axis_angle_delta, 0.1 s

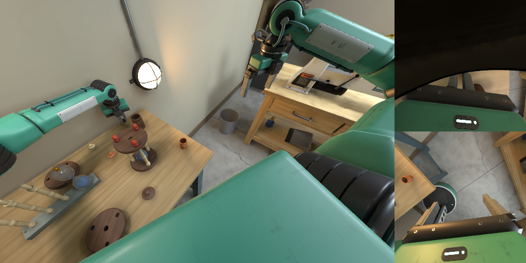R 409 -436 280, 0 0 -100, 0 -100 0, 110. L 767 93 40, 18 1 -98, 8 -100 0, 11. Base. Camera 123 -37 566, 56 -29 -78, -46 -89 0

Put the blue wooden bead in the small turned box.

right position: 0.0 0.0 0.0; rotation: -0.62 -0.78 -0.03 0.1
left position: 0.0 -0.1 -0.5; gripper: 2.6
base: 0.0 0.0 0.0
